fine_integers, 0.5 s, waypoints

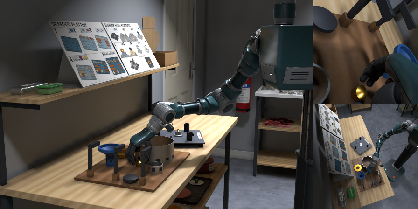R 568 -161 858, 6 -11 -99, 95 32 2, 36, tips 15 22 124, 23 73 125, 6 72 125, -10 41 66, -21 39 59. Base. Camera 590 1384 1390, -6 -98 -19, -100 6 0
56808,-16075,85817,17691,24574,-796,3569,1502,2170,12388,2350,7254,12513,594,7224,12487,-998,4069,6611,-2104,3877,5936,0,0,0

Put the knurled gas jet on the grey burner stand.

56767,-16015,84947,17683,24564,-770,2506,1501,2920,12389,2350,6505,12513,594,6474,12487,-1018,4052,6591,-2073,3877,5938,-32,-40,-3
